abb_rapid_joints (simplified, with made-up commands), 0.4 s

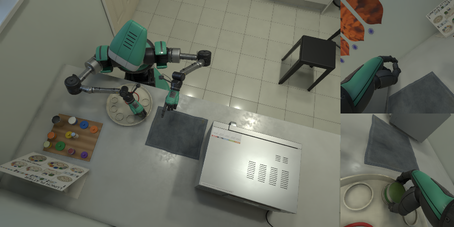R joints 133 38 -97 123 75 -60 53, 501 24 35, 0 1 -100, 77 64 1, 54, tips 15 13 124, 24 82 125, 6 82 125, -10 43 56, -22 41 51. L joints 139 77 -82 121 83 -56 30, 589 213 236, 43 -17 -88, -82 33 -47, 0, tips 33 -78 95, 29 -110 121, 5 -40 64, -10 -38 59, -22 -38 54. Torso joints 52. Base. Camera 1110 189 1522, -36 3 -93, 9 100 0
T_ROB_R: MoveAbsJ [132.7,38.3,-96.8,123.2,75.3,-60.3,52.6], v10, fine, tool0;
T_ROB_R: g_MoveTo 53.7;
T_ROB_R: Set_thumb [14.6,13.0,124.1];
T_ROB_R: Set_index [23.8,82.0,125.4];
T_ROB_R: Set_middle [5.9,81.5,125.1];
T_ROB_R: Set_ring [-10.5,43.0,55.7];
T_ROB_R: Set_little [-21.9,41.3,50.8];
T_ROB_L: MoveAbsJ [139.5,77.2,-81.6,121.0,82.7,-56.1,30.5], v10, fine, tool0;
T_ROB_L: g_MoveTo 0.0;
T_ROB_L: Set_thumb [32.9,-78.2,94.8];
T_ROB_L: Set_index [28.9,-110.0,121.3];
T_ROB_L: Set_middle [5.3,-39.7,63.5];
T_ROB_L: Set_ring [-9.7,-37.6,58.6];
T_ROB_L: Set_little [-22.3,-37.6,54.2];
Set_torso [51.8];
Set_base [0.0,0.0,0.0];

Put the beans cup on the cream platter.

T_ROB_R: MoveAbsJ [135.4,38.4,-96.1,122.7,78.8,-60.9,51.4], v30, fine, tool0;
T_ROB_R: g_MoveTo 68.5;
T_ROB_R: Set_thumb [14.5,2.7,124.1];
T_ROB_R: Set_index [23.9,92.2,125.5];
T_ROB_R: Set_middle [5.9,92.8,125.1];
T_ROB_R: Set_ring [-10.5,42.0,59.7];
T_ROB_R: Set_little [-21.9,41.3,52.8];
T_ROB_L: MoveAbsJ [139.8,77.2,-81.3,121.0,83.0,-56.4,30.4], v10, fine, tool0;
T_ROB_L: Set_thumb [33.0,-78.4,95.4];
T_ROB_L: Set_index [29.0,-110.4,121.0];
T_ROB_L: Set_middle [5.3,-39.8,63.5];
T_ROB_L: Set_ring [-9.7,-37.7,58.6];
T_ROB_L: Set_little [-22.2,-37.6,54.2];
Set_torso [50.4];
Set_base [0.0,-0.1,0.0];
